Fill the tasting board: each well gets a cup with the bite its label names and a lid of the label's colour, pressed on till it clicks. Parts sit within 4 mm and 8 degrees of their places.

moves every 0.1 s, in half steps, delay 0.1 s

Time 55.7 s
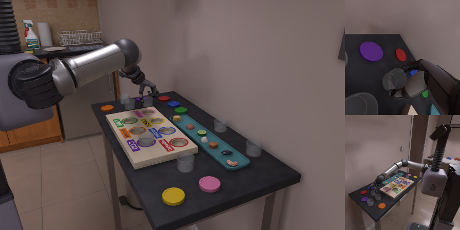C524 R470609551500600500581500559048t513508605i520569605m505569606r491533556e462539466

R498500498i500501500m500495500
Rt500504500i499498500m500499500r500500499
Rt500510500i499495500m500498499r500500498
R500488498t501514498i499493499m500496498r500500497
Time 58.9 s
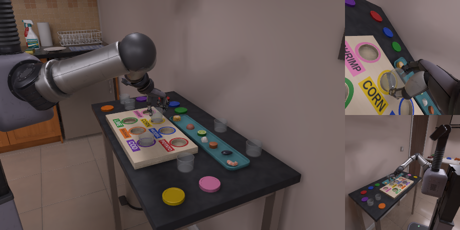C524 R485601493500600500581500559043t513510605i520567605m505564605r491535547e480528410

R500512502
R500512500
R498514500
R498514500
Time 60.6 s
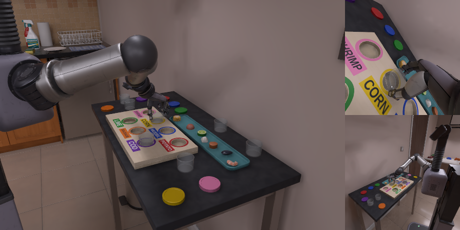C524 R485605494500600500581500559050t512506605i520571605m505568606r491535547e481530412

R496468501t500498500r500498505
R498476500r500499505
R498486500r500500504
hold
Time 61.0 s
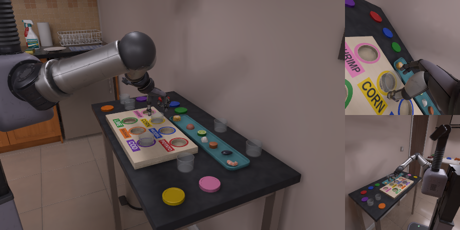C524 R485600494500600500581500559059t512503605i520576605m505575606r491533553e480528411

Rr500500502
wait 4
R498500502
hold
hold
hold
R487498517t500501500i500499500m500499500
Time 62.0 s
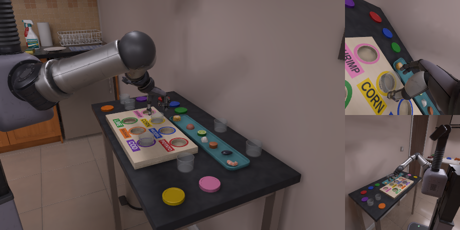C524 R485600494500600500581500559059t512503605i520576605m505575606r491534555e480527411

R472498536t500506500i499497500m500497499r500500499
R453498564t500501500i500499500m500499500r501500500e500492575
R438500585t500505500i500497500m500497500r500500499
R427500601t500498500i501500500m500501500r500500501
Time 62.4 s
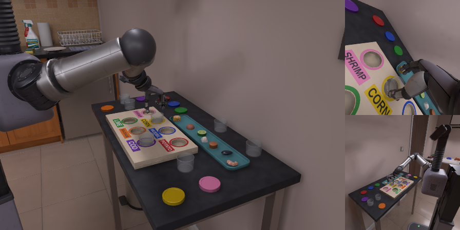C524 R481600500500600500581500559055t512506605i520574605m505573605r492534555e480526416

R422500606i500501500
R420498608t500498500i500501500
R420498606
R420498606e458512614
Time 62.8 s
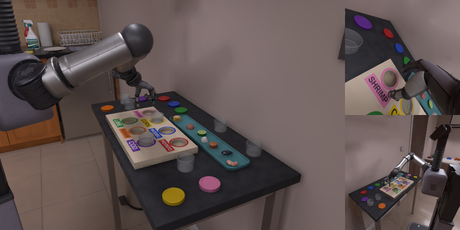C524 R470600516500600500581500559056t512505605i520574605m505574605r492534556e477525435

R420498606
R420500606
R422500604
R433508588
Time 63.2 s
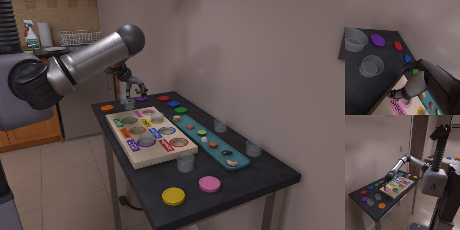C524 R458600533500600500581500559056t512505605i520574605m505574605r492534556e469527453

R446514569
R467518543
R482518522
R493512507
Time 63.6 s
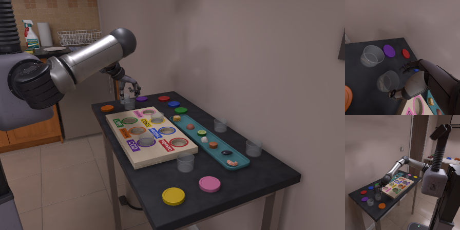C524 R450602543500600500581500559056t512505605i520574605m505574605r492534556e461530465

hold
hold
hold
hold
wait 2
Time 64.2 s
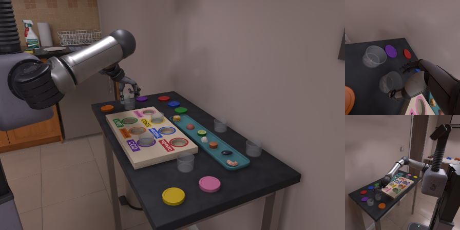C524 R449604544500600500581500559056t512505605i520574605m505574605r492534556e460531466

hold
hold
hold
R500498498
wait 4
R498502498
R496506499
R496512499
R496514499
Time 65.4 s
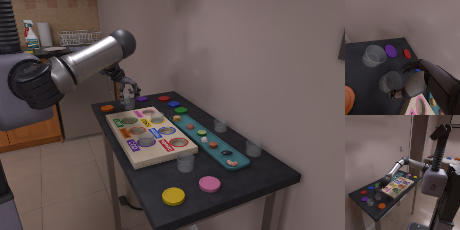C524 R449604544500600500581500559056t512505605i520574605m505574605r492534556e461531466

R498514498
R498514500
R500514500
R500514500
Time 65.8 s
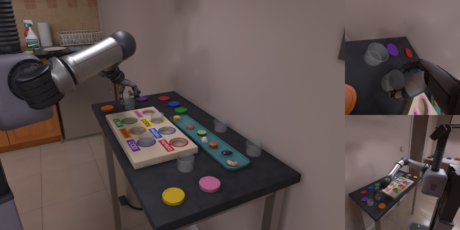C524 R449607544500600500581500559056t512505605i520574605m505574605r492534556e460533467

R498514500t500503500i500496500m500496500
R498512498m500495500
R498508498t500503500i500495500m500495500
Rt500503500i500495500m500495500
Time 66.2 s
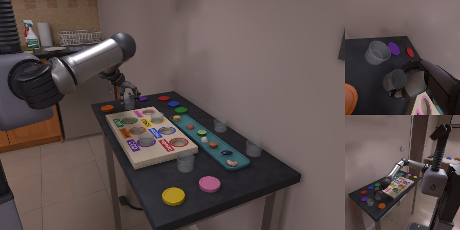C524 R449609544500600500581500559051t512507605i520571605m505571605r492534556e460534467

Rt500503500i500495500m500495500
Rt500499500i499500500m500495500
Rt500500499i500499500m500499500
Rt500505500i500498500m500499500r500500499
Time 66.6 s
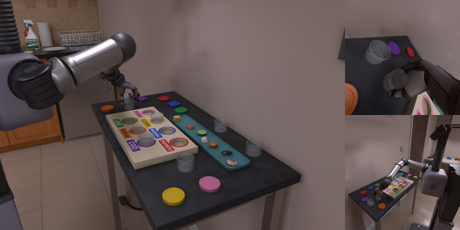C524 R449609544500600500581500559047t512507605i520568606m505566605r492534556e460534467

Rt501511499i500495499m500497499r500500497
R498496500t501513499i499495499m500496499
R500480498500502500500t501511499i499495499
R500460490500506500500t500512499i499492500m500493499r500500498
R505444458500516500500r500500498
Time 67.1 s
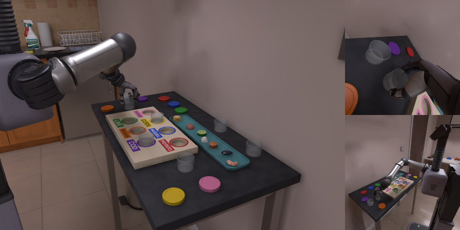C524 R449609544500600500581500559044t513510604i520567605m505566605r492534553e460534467

R510440423500526500500r500500498
R516454391500532500500e537456436
R519472372500536500500r500500498
R520488364498538500500
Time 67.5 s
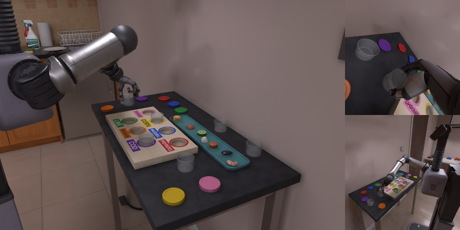C524 R450601537500600500586500552043t512509604i520566606m505565605r492534551e463527461

R521494360498538500500
R520498358498538500500i500494499r500501498
R519500360498538500500
R516502377500534500500
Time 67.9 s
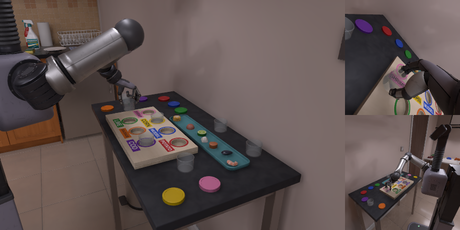C524 R454599513500600500595500531043t512509604i520566606m505565605r492534549e470522449

R512504402500528500500
R507508438r500501499
R504512467
R500510488498504498500
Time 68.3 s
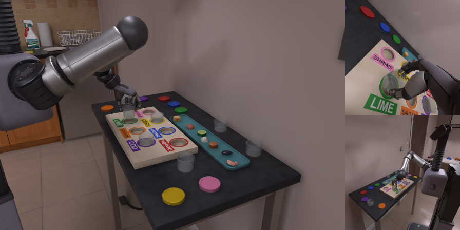C524 R456600496499600501599500515043t512509604i520566606m505565605r492535547e473520439

hold
hold
R498500500
hold
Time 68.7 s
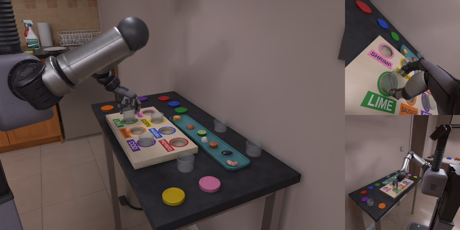C524 R457601495500600500599500514043t512509604i520566606m505565605r492536547e474521439

hold
hold
hold
hold
R498500502
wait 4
R498502500
R498508500
R498512500
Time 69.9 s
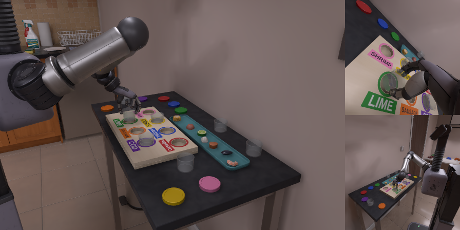C524 R457601495500600500599500514043t512509604i520566606m505565605r492536547e474521439

R498514500
R498514500
R498514500
R498514500
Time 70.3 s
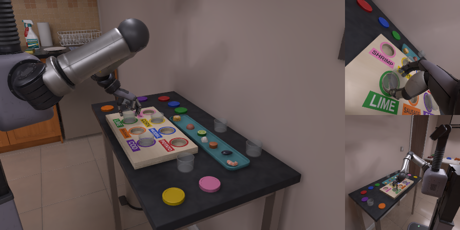C524 R457604495500600500599500514043t512509604i520566606m505565605r492536547e474522440

R498514500
R498514500e505514503
R498510500
R498506500
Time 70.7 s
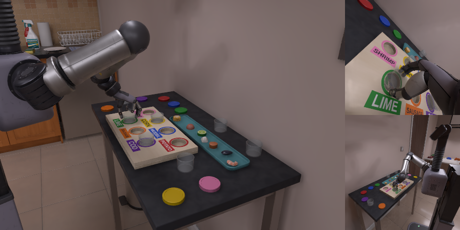C524 R457606495500600500599500514043t512509604i520566606m505565605r492536547e474523441

Rt502513499r500501500
hold
hold
R498500500t501508499i499496499m500497499
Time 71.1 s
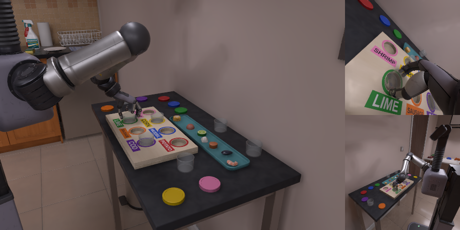C524 R457606495500600500599500514043t513509604i520566605m505565605r491536547e474524441

R498498500t500501500i500499500m500499500
R498496500t500499500i500501500m500501500
R498494500t500498500i500503500m500503500
R498484500t500497500i500504500m500504500
R498474500t500494500i500507500m500508500r500499501
R498466500i500507500m500508500r500498505
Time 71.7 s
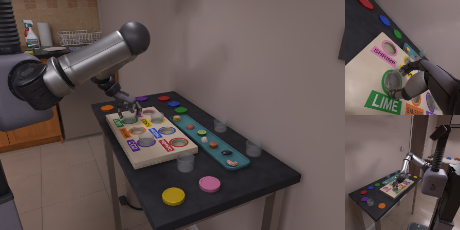C524 R457606495500600500599500514049t513506604i520569605m505568605r491536547e474524441

R498466500t500498500r500498505
R498474500r500498505
R498486500r500499504
Rr500500503
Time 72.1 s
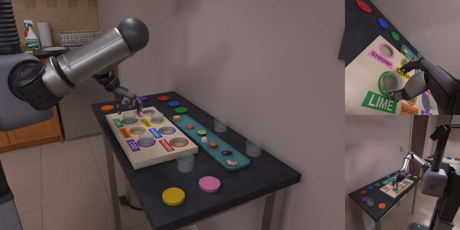C524 R457601495500600500599500514060t513502604i520576605m505575605r492534552e474521439

hold
Rr500500501
hold
R499498504500498500500t500501500
R493498520500492500500t500506500i499498500m500498500
R489500541500484500500t500502500i500498500
